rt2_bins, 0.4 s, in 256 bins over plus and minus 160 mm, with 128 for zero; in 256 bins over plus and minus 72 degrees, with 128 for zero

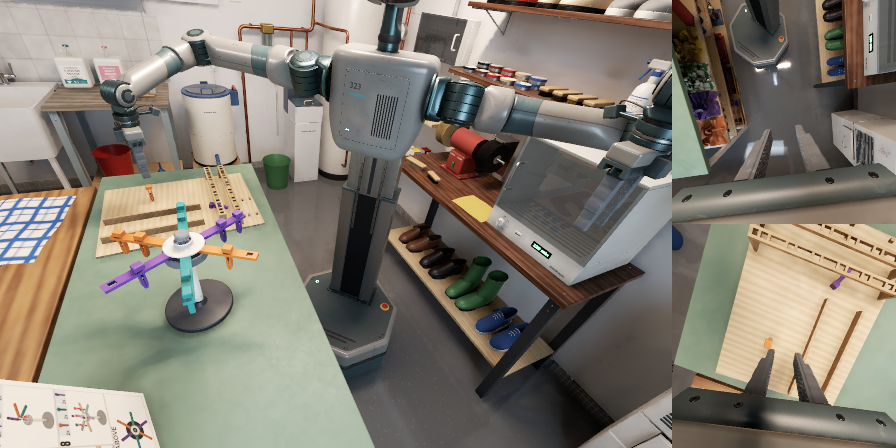R 375 -705 1033, 0 1 -100, 51 86 1, 35. L 362 551 1273, -1 0 -100, -70 71 1, 44. Base. Camera 1033 218 1595, -76 -24 -60, -37 92 10

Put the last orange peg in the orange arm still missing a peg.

0 121 119 103 128 128 125 185 128 128 128 128 128 128 168 128 128 128
